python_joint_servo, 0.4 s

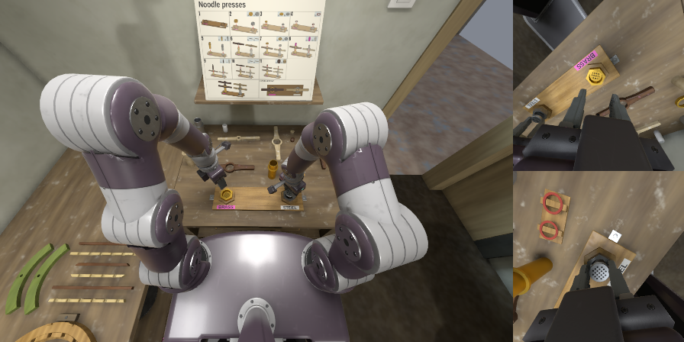R joints -15 7 44 112 -35 16 100, 350 -149 68, 10 -14 -99, -78 -62 1, 37. L joints -6 18 -4 139 9 23 130, 349 147 153, 6 -7 -100, 74 67 0, 45. Torso joints 642. Base. Head 0 57. Camera 12 0 745, 54 0 -84, 0 -100 0
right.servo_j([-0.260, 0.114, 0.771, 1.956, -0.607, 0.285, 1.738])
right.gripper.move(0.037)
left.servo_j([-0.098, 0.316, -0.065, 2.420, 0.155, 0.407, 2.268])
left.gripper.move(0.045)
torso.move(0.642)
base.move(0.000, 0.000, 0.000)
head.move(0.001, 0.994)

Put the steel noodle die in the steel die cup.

right.servo_j([-0.261, 0.120, 0.836, 1.912, -0.663, 0.264, 1.797])
right.gripper.move(0.027)
head.move(-0.001, 0.993)
